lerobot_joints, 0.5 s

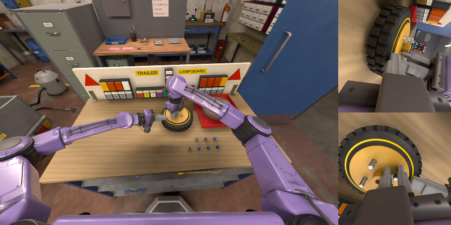R joints 78 17 109 79 -58 -129 -121, 543 -37 78, 0 0 -100, -72 69 0, 16. L joints 80 52 81 108 -49 -13 42, 542 24 67, 38 -85 -36, 15 -33 93, 0. Torso joints 735. Base. Head -1 48. Camera 126 -1 569, 67 -1 -74, -1 -100 0
{"right_j1.pos": 77.7, "right_j2.pos": 16.7, "right_j3.pos": 109.2, "right_j4.pos": 79.3, "right_j5.pos": -58.4, "right_j6.pos": -129.0, "right_j7.pos": -120.7, "right_grip.pos": 17, "left_j1.pos": 80.0, "left_j2.pos": 52.2, "left_j3.pos": 80.7, "left_j4.pos": 107.7, "left_j5.pos": -49.4, "left_j6.pos": -12.5, "left_j7.pos": 41.8, "left_grip.pos": 0, "t1.pos": 734.8, "forward.pos": 0.0, "left.pos": 0.0, "turn_left.pos": 0.0, "pan.pos": -0.8, "tilt.pos": 48.1}

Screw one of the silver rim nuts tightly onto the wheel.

{"right_j1.pos": 85.9, "right_j2.pos": 17.1, "right_j3.pos": 97.7, "right_j4.pos": 78.0, "right_j5.pos": -55.5, "right_j6.pos": -117.7, "right_j7.pos": -54.3, "right_grip.pos": 0, "left_j1.pos": 80.1, "left_j2.pos": 51.7, "left_j3.pos": 80.1, "left_j4.pos": 107.0, "left_j5.pos": -49.5, "left_j6.pos": -13.0, "left_j7.pos": 42.0, "left_grip.pos": 0, "t1.pos": 735.4, "forward.pos": 0.0, "left.pos": 0.0, "turn_left.pos": 0.0, "pan.pos": -0.8, "tilt.pos": 48.0}
